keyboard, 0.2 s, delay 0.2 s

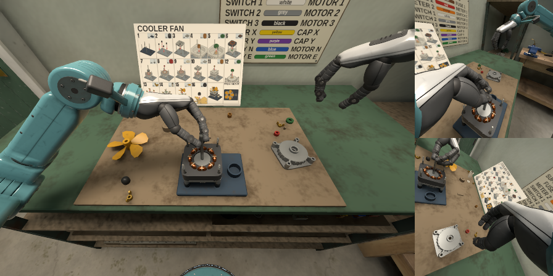R 287 196 297, 0 100 0, -71 0 71, 30, tips 15 24 124, 24 69 126, 6 69 125. L -16 242 215, 58 66 -48, -65 2 -76, 2, tips 15 -37 124, 24 -54 125, 6 -54 125. Base. Head 0 48. Camera 399, 0 74 67, 100 0 0

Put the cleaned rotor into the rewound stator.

L> z20 thumb 0 8 0 index 0 -8 0 middle 0 -8 0
